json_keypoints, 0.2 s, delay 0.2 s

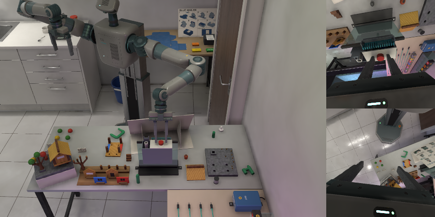R 425 -120 585, 0 0 -100, 0 100 0, 128. L 558 667 287, 43 24 -87, -50 87 0, 45. Base. Camera 1568 1302 1491, -66 -40 -63, -51 86 -2
{"right": {"points": [425.1, -120.2, 704.7, 424.8, -194.0, 584.6, 424.8, -46.0, 584.9]}, "left": {"points": [506.3, 638.3, 391.8, 541.4, 695.4, 287.2, 573.6, 639.3, 287.3]}, "base": [0.0, 0.0, 0.000]}

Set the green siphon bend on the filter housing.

{"right": {"points": [425.1, -120.2, 704.4, 424.9, -193.9, 584.3, 424.9, -45.9, 584.6]}, "left": {"points": [505.8, 638.3, 398.3, 540.6, 695.3, 293.5, 572.8, 639.2, 293.6]}, "base": [-0.2, -0.2, 0.000]}
